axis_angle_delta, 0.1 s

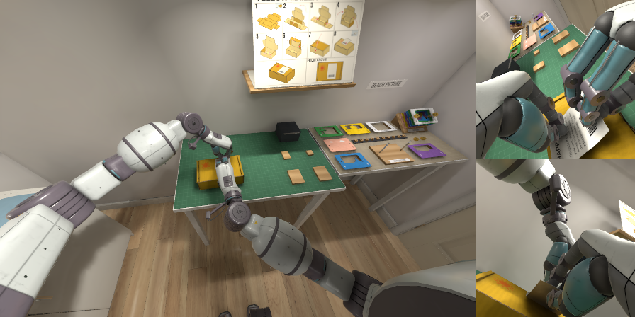R 619 -7 112, 82 4 -58, 58 2 82, 0, tips 22 48 152, 30 68 154, 6 67 153. L 693 -17 89, 0 -1 -100, -6 100 -1, 0, tips 19 -60 150, 33 -60 153, 5 -62 153. Base. Head -9 49. Camera 165 -12 686, 65 -10 -75, -15 -99 0

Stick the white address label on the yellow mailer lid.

right position: 0.4 0.0 0.0; rotation: -0.05 1.00 0.00 7.8; gripper: 1.1; thumb: 0.0 -0.6 0.0; index: 0.0 0.5 0.0; middle: 0.0 0.5 0.0
left position: 0.0 0.1 -0.5; rotation: 0.73 0.67 0.11 0.2; thumb: 0.4 -1.1 -0.4; index: -0.4 0.8 -0.4; middle: 0.1 0.4 -0.1
base: 0.0 0.0 0.0
head: -0.1 0.0
